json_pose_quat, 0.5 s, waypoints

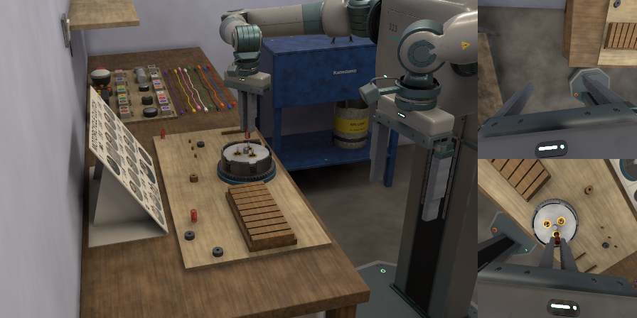R 449 -259 945, 0 -1 -100, 50 -87 0, 14. L 455 392 1080, 0 0 -100, 0 -100 0, 128. Base. Camera 1021 977 1552, -36 -81 -46, -91 41 -2
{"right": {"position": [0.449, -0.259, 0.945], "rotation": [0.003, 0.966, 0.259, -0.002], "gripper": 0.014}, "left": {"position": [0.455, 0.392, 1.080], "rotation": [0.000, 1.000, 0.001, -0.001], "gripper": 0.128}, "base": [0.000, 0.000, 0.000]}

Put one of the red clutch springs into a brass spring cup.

{"right": {"position": [0.449, -0.254, 0.939], "rotation": [0.000, 0.966, 0.260, -0.001], "gripper": 0.000}, "left": {"position": [0.455, 0.391, 1.080], "rotation": [0.000, 1.000, 0.001, 0.000]}}
